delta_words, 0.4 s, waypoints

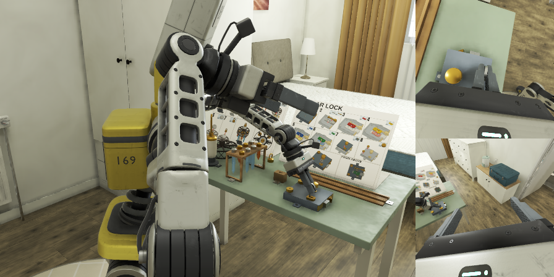R 142 161 600, 89 42 20, 31 -22 -92, 110. L 358 586 1095, 44 81 -38, -65 0 -76, 5. Base. Camera 652, 0 34 94, 100 0 0

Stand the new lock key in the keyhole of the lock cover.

R right 0 L left 1 down 1 away 1 tipaway 0 close 5 B500500500
